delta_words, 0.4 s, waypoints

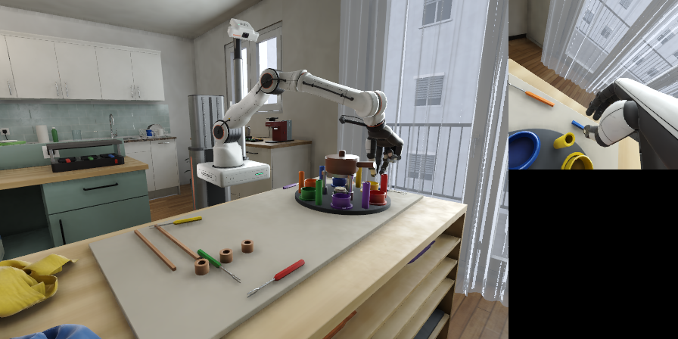R 486 226 1012, -2 100 0, 78 2 63, 21, tips 21 45 177, 34 88 178, 9 88 177, -14 58 93, -30 55 84. Base. Camera 315, -1 20 98, 100 3 0

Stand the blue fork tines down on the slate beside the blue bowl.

R right 6 down 35 near 7 tipnear 1 ccw 1 close 1t500499500i500500500m500499500r500500500l500501500 B500500500
